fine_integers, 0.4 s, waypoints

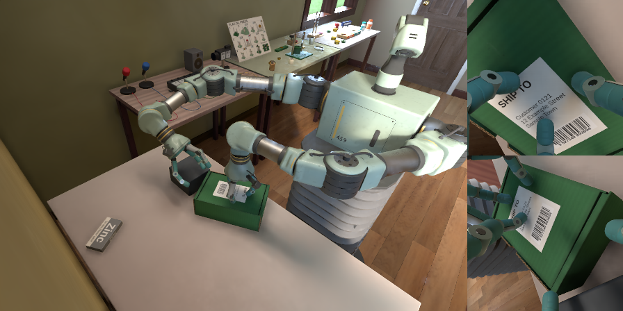R 478 -345 145, -24 75 -61, 19 -58 -79, 99, tips 0 -50 147, 51 38 146, -48 34 147. L 426 -211 101, 0 1 -100, 95 30 0, 53, tips 0 35 147, 30 -17 147, -29 -17 147. Base. Camera 882 187 763, -56 -53 -64, -71 71 4
47777,-34549,14496,-22078,-3438,1664,9892,0,-4995,14693,5093,3823,14648,-4758,3447,14661,42590,-21066,10135,-18488,-25304,-60,5280,0,3535,14696,2965,-1683,14677,-2935,-1668,14694,0,0,0

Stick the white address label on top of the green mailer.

46741,-37587,18473,-22102,-3436,1692,8441,0,-5017,14693,4364,2590,14650,-4347,2577,14665,42709,-21951,9195,-18520,-25333,-38,5173,0,3436,14643,2928,-1711,14631,-2961,-1739,14697,-16,1,0
